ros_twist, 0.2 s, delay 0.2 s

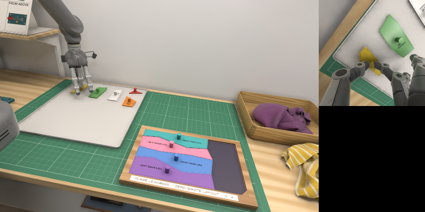R 678 2 38, -4 -3 -100, -81 -59 5, 8, tips 0 -18 175, 30 108 169, 0 13 178, -30 104 173. Camera -227 -450 485, 86 3 -50, 8 -99 8

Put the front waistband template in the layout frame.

twist: {linear: {x: -0.066, y: -0.099, z: 0.096}, angular: {x: 0.00, y: 0.00, z: 0.46}}
gripper: {position: 0.000}
thumb: {thumb_x: 0.000, thumb_y: 0.000, thumb_z: 0.000}
index: {index_x: 0.000, index_y: -0.022, index_z: 0.009}
middle: {middle_x: 0.000, middle_y: 0.000, middle_z: 0.000}
ring: {ring_x: 0.000, ring_y: 0.000, ring_z: 0.000}
